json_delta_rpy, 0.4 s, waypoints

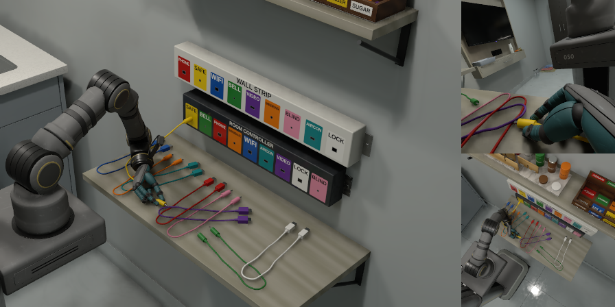R 379 -48 10, 12 -85 -51, -99 -15 0, 3, tips 14 28 106, 13 50 107, 5 37 63. Base. Camera -531 -1205 1139, 60 58 -55, 71 -70 3

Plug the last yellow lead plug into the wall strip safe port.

{"arm": {"position": {"x": 0.4, "y": -0.4, "z": -1.3}, "rotation": {"roll": 0.1, "pitch": 0.0, "yaw": 0.0}, "grip": 0.00, "thumb": {"thumb_x": 0.0, "thumb_y": 12.0, "thumb_z": -4.5}, "index": {"index_x": 1.9, "index_y": -13.1, "index_z": -5.5}, "middle": {"middle_x": 0.0, "middle_y": 0.1, "middle_z": -4.0}}, "base": {"forward": 0.2, "left": 0.0, "turn_left": 0.0}}
